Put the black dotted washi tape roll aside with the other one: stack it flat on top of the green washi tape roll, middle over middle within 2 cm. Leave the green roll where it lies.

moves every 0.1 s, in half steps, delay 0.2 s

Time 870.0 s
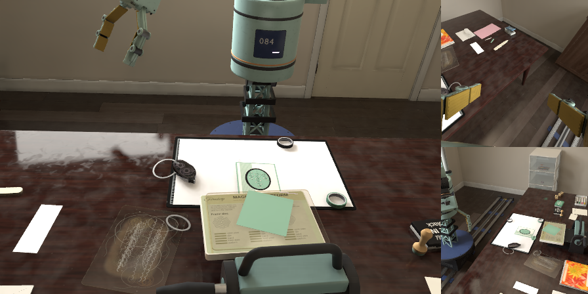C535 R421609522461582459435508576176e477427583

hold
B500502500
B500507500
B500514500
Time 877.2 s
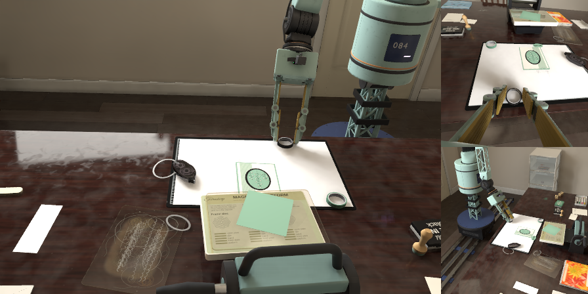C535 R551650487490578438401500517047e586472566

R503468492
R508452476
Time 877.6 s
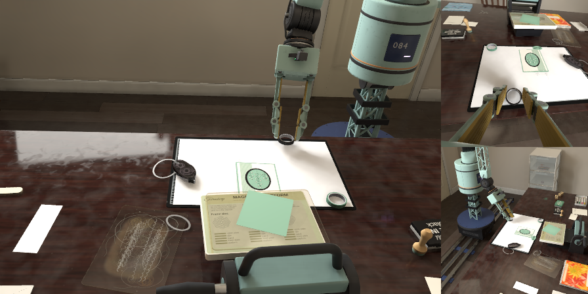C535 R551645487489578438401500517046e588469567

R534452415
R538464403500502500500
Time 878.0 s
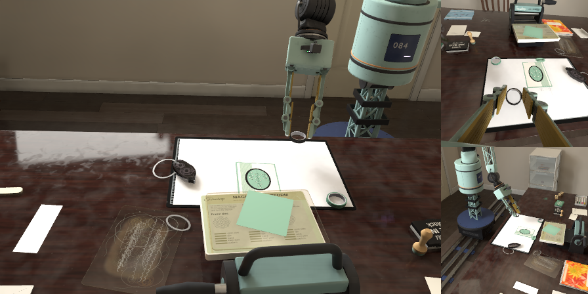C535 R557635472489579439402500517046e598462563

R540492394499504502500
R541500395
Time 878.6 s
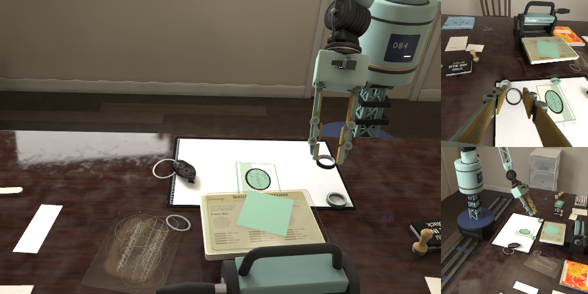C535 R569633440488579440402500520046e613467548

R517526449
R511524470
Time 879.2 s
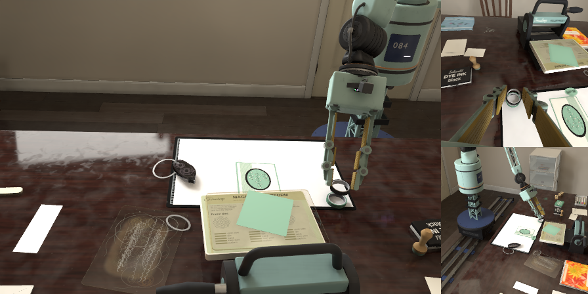C535 R574640426488579440402500520046e618478538

hold
hold
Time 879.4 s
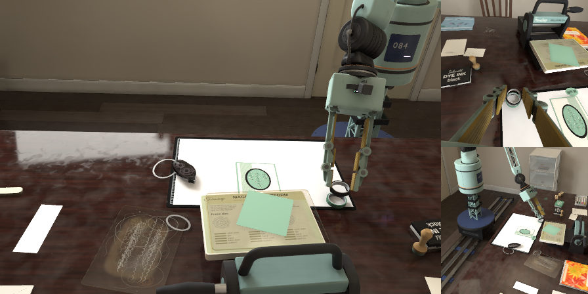C535 R574640426488578439402500520046e618478538

hold
R500514500
R500528500
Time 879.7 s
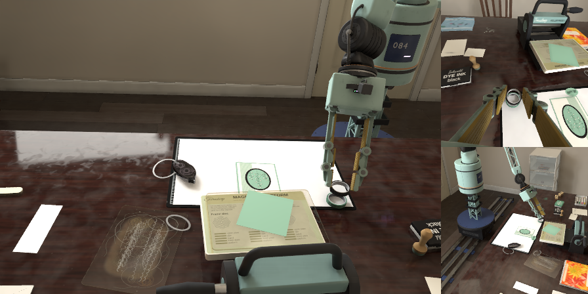C535 R574640426488578439402500520046e618478538

R500532500
R500524500
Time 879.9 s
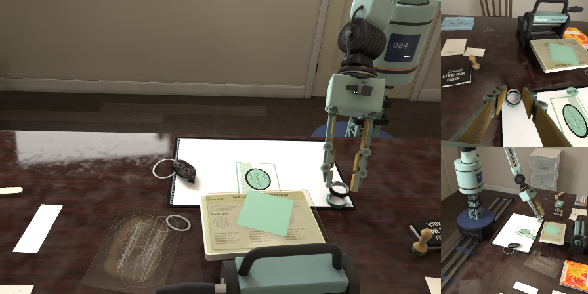C535 R574642426488578439402500520046e618479538

R499516502
R500514500
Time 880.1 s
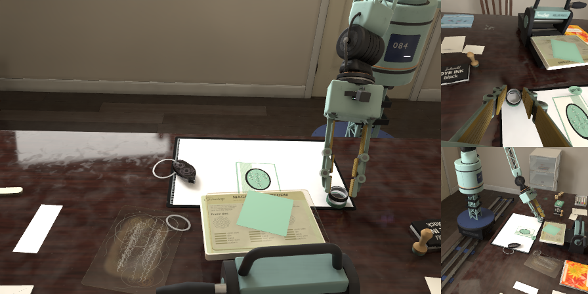C535 R574645426488578439402500520046e617482537

hold
hold
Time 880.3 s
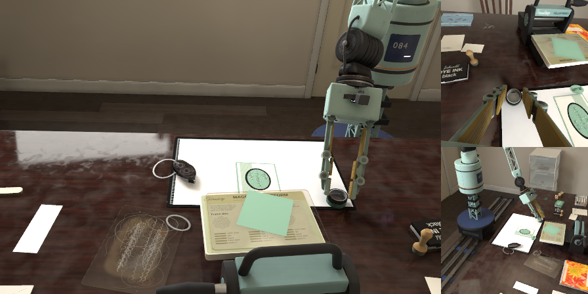C535 R574647426488578439402500520046e617483536

R500500500
hold
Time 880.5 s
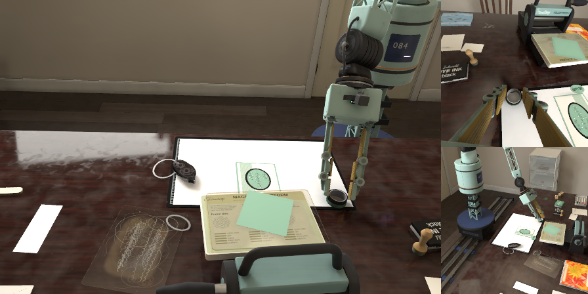C535 R574647426488578439402500520047e617484536

hold
R500500500500500500519
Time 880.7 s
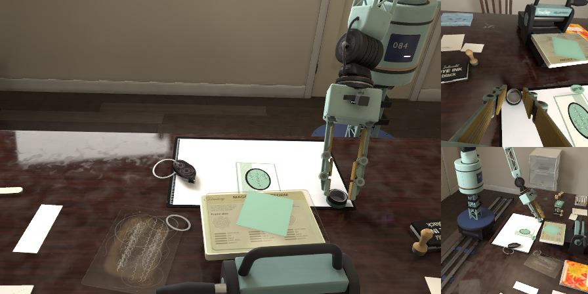C535 R574647426488578439402500520047e617484536

hold
hold
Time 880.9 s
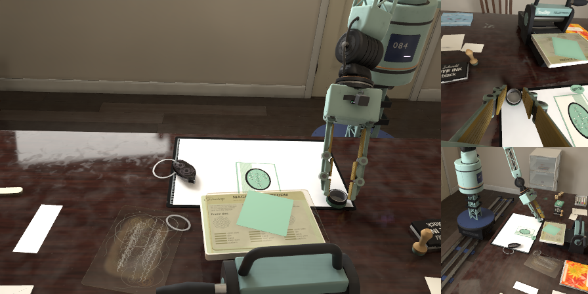C535 R574647426488578439402500520047e617484536

hold
hold
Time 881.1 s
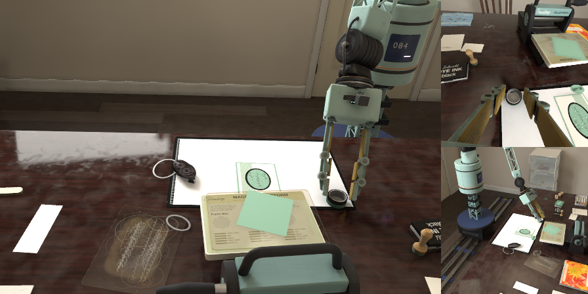C535 R574647426488578439402500520060e617484536

hold
R500498500500500500508
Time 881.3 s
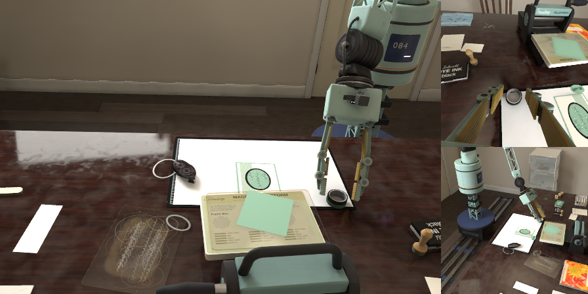C535 R574647426488578439402500520066e617484536

R500486503
R501472506500500500507
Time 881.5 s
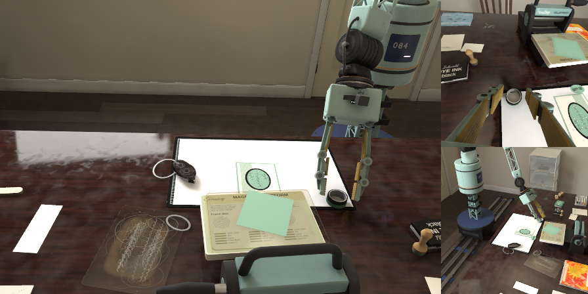C535 R574647426488578439402500520069e617484536

R503454512
R505444516500500500506
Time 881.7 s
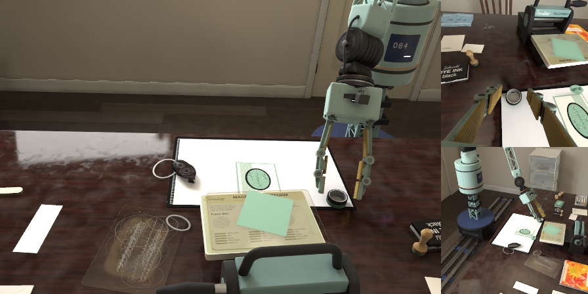C535 R574645426487578439402500520077e617483536

R504430524
R507428531503500500507
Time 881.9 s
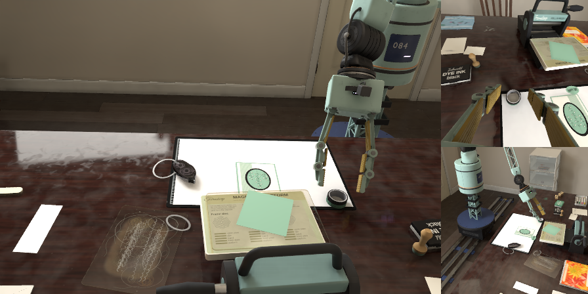C535 R574640427487578439402500520084e618479538

R507432533
R507440533501500498506
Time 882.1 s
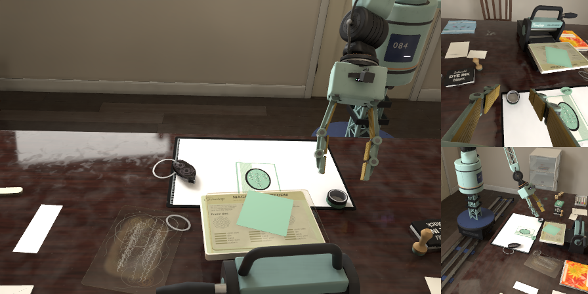C535 R575632430487578438402500520090e619472541

R507458531
R506472522
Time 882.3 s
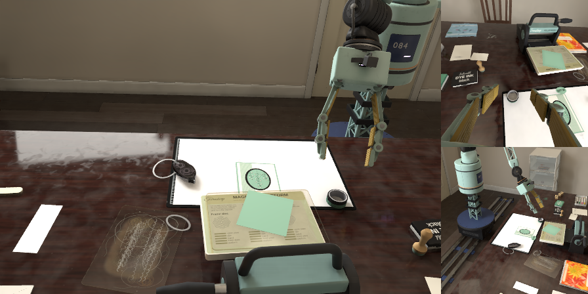C535 R576625434487578439402500521097e620465545

R504486511
hold
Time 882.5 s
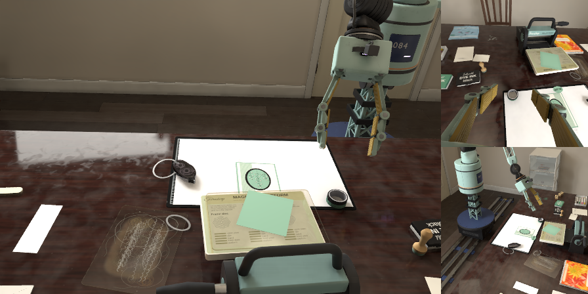C535 R576621436487578439402500521100e621460548

hold
hold
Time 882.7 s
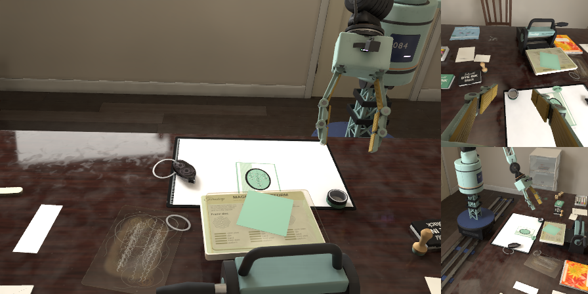C535 R577620437487578439402500521100e622458549

hold
hold
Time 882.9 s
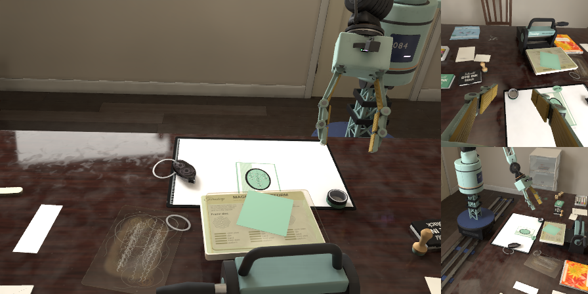C535 R577620437487578439402500521100e622458549

hold
hold
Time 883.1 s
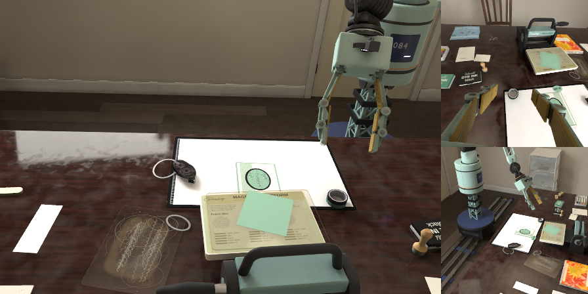C535 R577620437487578439402500521100e622458549

hold
hold
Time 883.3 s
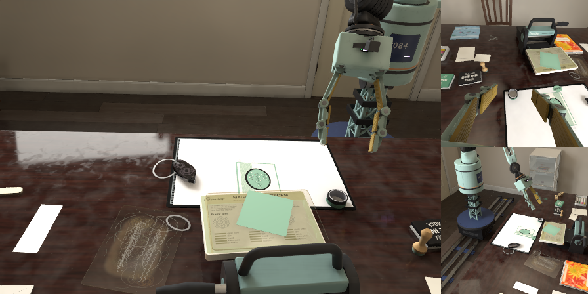C535 R577620437487578439402500521100e622458549

hold
hold
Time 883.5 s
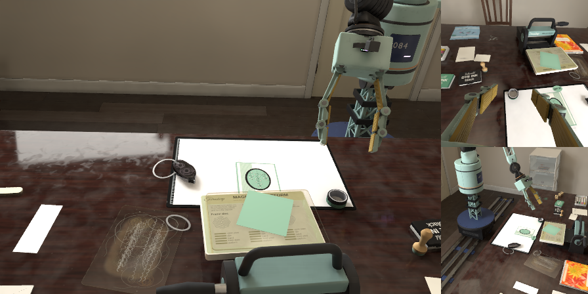C535 R577620437487578439402500521100e622458549

hold
